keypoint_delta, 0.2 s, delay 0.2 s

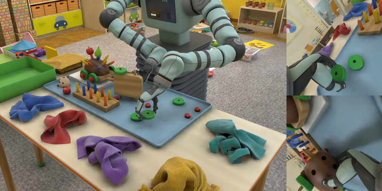R -49 528 1119, -53 -21 -82, -10 98 -18, 34, tips 13 6 104, 15 68 105, 5 38 53. L 10 554 888, 0 100 0, 84 0 55, 46, tips 13 -9 104, 20 -68 105, 5 -68 105. Base. Camera 609, 0 47 88, 100 1 0

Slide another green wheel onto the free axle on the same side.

R500500500499514497502485503t501530494i501476496m500500500 L481429578487501492510501513t501488499i499507499m500506499 B500500500
